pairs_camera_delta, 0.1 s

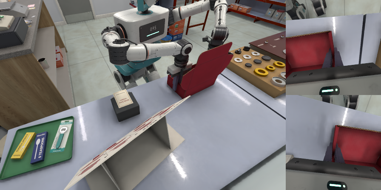R 199 -45 822, 3 69 72, 87 -37 31, 9. L 408 -141 891, 5 68 73, 87 -39 30, 9. Base. Camera 603, -3 -69 -73

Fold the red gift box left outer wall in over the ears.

R: position x=+0 y=+3 z=+4 rotation rx=+0.4 ry=-0.1 rz=+0.0 grip=-3 | L: position x=+0 y=+11 z=+11 rotation rx=+0.9 ry=+1.1 rz=-1.1 grip=-3 | base forward=+0 left=+0 turn_left=+0.0
